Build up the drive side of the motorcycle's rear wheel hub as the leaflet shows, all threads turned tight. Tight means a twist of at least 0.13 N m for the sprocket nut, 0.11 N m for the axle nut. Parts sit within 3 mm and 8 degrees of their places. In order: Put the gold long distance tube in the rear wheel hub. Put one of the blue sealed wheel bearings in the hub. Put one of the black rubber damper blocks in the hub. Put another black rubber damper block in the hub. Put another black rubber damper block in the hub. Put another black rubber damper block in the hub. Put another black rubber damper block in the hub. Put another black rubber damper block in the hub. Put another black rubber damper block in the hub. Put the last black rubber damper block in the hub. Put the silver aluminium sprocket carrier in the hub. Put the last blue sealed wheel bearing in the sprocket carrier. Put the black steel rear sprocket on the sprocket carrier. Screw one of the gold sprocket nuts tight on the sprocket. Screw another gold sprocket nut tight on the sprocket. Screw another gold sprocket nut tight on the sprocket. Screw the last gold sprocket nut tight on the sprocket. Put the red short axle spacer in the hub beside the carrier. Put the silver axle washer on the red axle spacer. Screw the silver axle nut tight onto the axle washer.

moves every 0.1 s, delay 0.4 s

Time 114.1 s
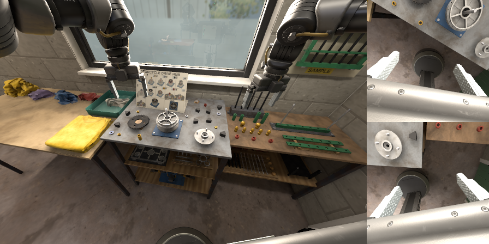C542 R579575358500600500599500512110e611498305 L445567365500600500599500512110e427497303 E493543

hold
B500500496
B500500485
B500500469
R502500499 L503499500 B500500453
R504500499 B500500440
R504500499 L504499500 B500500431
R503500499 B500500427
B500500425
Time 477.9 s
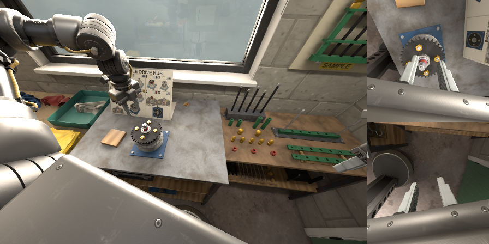C548 R620590284500600500598500518039e645508230 L441593354500600500554500584038e386512327 E522549

hold
L500500500
hold
hold
hold
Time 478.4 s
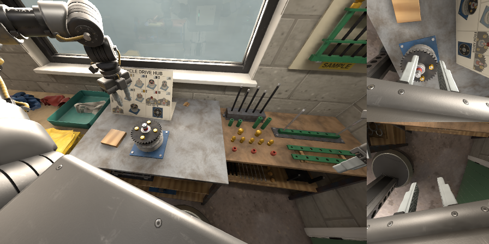C548 R620590284500600500598500518039e645508230 L434589360500600500554500584038e385511326 E522549

hold
hold
hold
hold
hold
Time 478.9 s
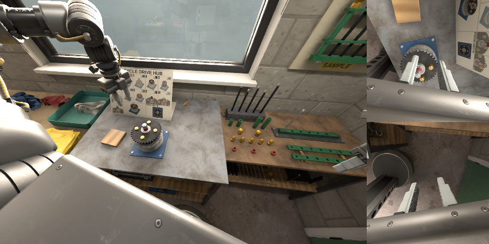C548 R620590284500600500598500518039e644508230 L434589360500600500554500584038e385511326 E522549

hold
hold
hold
hold
hold
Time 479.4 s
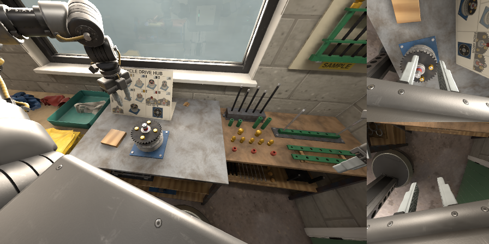C548 R620590284500600500598500518039e644508230 L434589360500600500554500584038e385511326 E522549

done
